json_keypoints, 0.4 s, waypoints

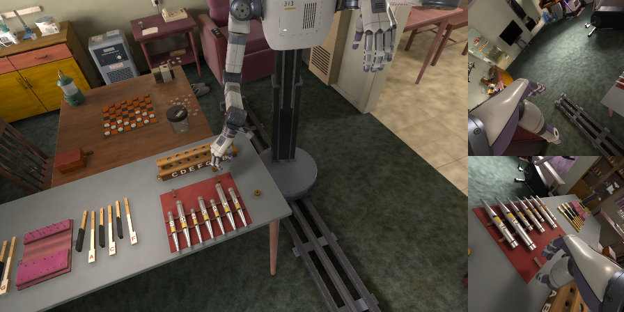R 481 -350 906, 0 0 -100, 65 -76 0, 37, tips 15 21 125, 24 72 126, 6 72 125, -10 40 66, -21 39 60. L 572 88 1416, 0 0 -100, -100 0 0, 96, tips 15 12 123, 21 -106 124, 4 -106 125, -13 -107 122, -28 -104 102. Base. Camera 1266 -224 1816, -67 -7 -74, 1 100 -10
{"right": {"points": [480.7, -349.9, 1026.2, 462.1, -328.3, 906.2, 499.2, -371.4, 906.1], "thumb": [14.6, 20.6, 124.7], "index": [23.5, 72.3, 125.7], "middle": [6.5, 72.5, 125.4], "ring": [-10.1, 40.1, 66.3], "little": [-21.1, 39.2, 60.0]}, "left": {"points": [572.3, 88.1, 1536.3, 514.3, 88.1, 1416.3, 630.3, 88.1, 1416.3], "thumb": [15.1, 12.0, 123.1], "index": [21.1, -105.7, 124.2], "middle": [4.0, -106.2, 125.3], "ring": [-12.5, -106.9, 121.5], "little": [-28.1, -104.4, 102.2]}, "base": [0.0, 0.0, 0.000]}

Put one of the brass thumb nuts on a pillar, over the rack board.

{"right": {"points": [554.5, -246.5, 983.7, 527.7, -237.3, 863.7, 581.0, -256.6, 863.7], "thumb": [14.7, 20.4, 124.7], "index": [23.5, 72.5, 125.7], "middle": [6.4, 72.7, 125.4], "ring": [-10.2, 40.1, 66.4], "little": [-21.5, 39.2, 60.1]}, "left": {"points": [572.1, 88.0, 1536.4, 514.1, 88.0, 1416.4, 630.1, 87.9, 1416.4]}}
